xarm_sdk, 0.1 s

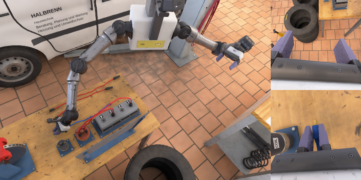R 605 -687 59, 34 -64 -69, -91 -41 -8, 16. L 387 412 476, 45 -71 -55, -89 -36 -27, 94. Camera 1041 -337 1263, -52 16 -84, 12 99 11
right.set_servo_cartesian([604.8, -687.4, 59.1, -173.7, -46.3, -70.5])
right.set_gripper_position(144)
left.set_servo_cartesian([387.2, 412.0, 476.1, -154.0, -52.4, -89.3])
left.set_gripper_position(850)

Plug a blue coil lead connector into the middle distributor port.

right.set_servo_cartesian([605.1, -677.9, 74.0, -168.2, -39.1, -79.2])
right.set_gripper_position(1)
left.set_servo_cartesian([387.3, 412.0, 476.1, -154.0, -52.4, -89.4])
